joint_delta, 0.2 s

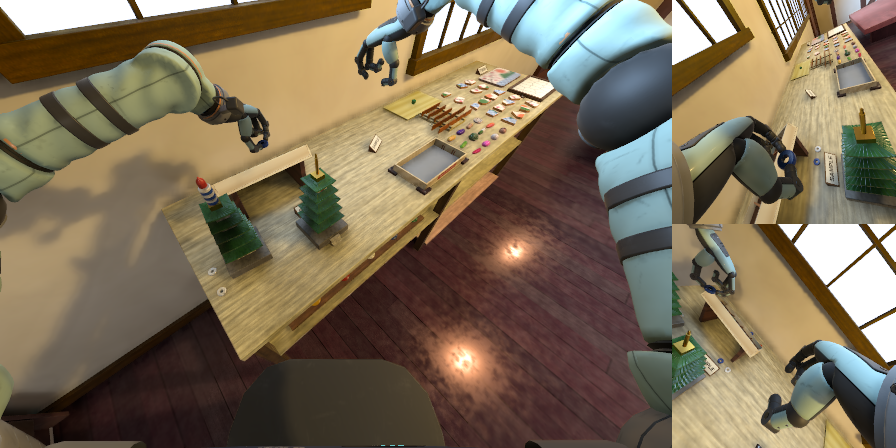R joints 107 41 -70 51 127 -81 12, 661 -81 394, 0 0 -100, 70 72 0, 22, tips 14 16 91, 14 63 92, 5 36 62. L joints 80 64 -56 97 98 -74 67, 587 163 294, -5 -25 -97, -98 19 1, 10, tips 14 -23 91, 15 -54 92, 6 -37 55. Torso joints 239. Base. Head 0 46. Camera 142 1 596, 60 0 -80, 0 -100 0

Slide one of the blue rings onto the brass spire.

R500501500501500500501501i500499501m500500499 L534441490493498486509490t500498499i501504498m500500500 B500500500
